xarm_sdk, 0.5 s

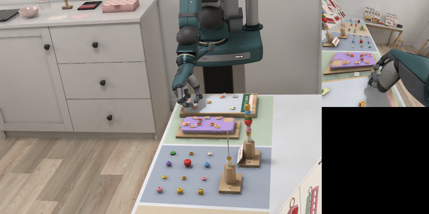R 609 -44 39, 33 35 -88, 77 -64 3, 3, tips 17 33 107, 19 58 108, 7 45 65. Camera 1908 85 733, -87 -16 -46, -11 99 -12
arm.set_servo_cartesian([609.5, -44.5, 39.2, 177.7, -28.8, 51.4])
arm.set_gripper_position(30)
arm.move_thumb(17.5, 33.1, 106.6)
arm.move_index(18.7, 58.4, 108.2)
arm.move_middle(6.8, 44.6, 64.9)

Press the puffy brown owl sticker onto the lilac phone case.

arm.set_servo_cartesian([651.4, -31.6, 40.6, 175.6, -14.0, 68.9])
arm.set_gripper_position(0)
arm.move_thumb(17.6, 35.5, 105.0)
arm.move_index(19.3, 54.6, 106.3)
arm.move_middle(6.8, 44.8, 64.8)
